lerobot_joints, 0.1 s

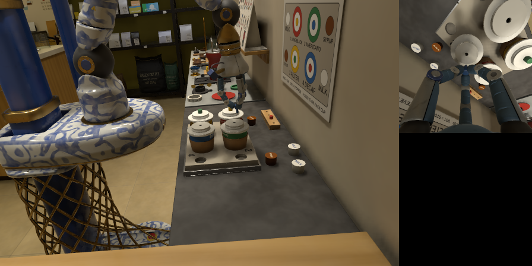R joints 5 19 1 119 0 37 -112, 465 -29 171, 8 0 -100, -31 95 -3, 9, tips 0 -12 146, 11 6 147, -11 6 147. Torso joints 529. Base. Camera 369 -808 453, -3 90 -43, 100 -1 -9
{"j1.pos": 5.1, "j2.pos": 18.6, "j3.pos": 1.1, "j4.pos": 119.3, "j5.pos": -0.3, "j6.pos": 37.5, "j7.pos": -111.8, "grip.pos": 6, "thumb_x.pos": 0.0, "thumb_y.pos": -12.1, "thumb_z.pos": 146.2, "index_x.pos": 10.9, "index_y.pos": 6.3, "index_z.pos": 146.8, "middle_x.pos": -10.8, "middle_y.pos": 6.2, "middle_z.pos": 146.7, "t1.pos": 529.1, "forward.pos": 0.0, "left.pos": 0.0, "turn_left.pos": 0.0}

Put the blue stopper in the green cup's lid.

{"j1.pos": 6.6, "j2.pos": 18.2, "j3.pos": 0.9, "j4.pos": 121.1, "j5.pos": -0.3, "j6.pos": 36.6, "j7.pos": -113.5, "grip.pos": 0, "thumb_x.pos": 0.0, "thumb_y.pos": -1.8, "thumb_z.pos": 140.7, "index_x.pos": -3.6, "index_y.pos": -2.1, "index_z.pos": 138.0, "middle_x.pos": 3.9, "middle_y.pos": -1.9, "middle_z.pos": 138.0, "t1.pos": 529.0, "forward.pos": 0.1, "left.pos": 0.1, "turn_left.pos": 0.0}
